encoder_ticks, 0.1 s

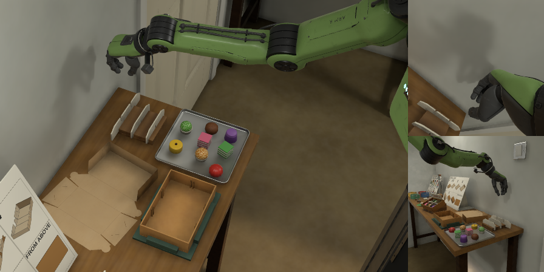R joints 29 30 58 -55 18, 593 -510 1004, -7 -25 -97, 87 -49 6, 18, tips 15 31 124, 23 63 125, 7 64 125, -10 40 66. Torso joints 917. Base. Camera 635 661 2074, -15 -65 -75, -99 13 8
2374,2384,2711,1424,2253,18,15,31,124,23,63,125,7,64,125,-10,40,66,917,0,0,2048

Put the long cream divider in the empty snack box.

2373,2386,2710,1426,2254,18,15,31,125,24,63,126,7,64,125,-10,40,66,914,0,0,2048
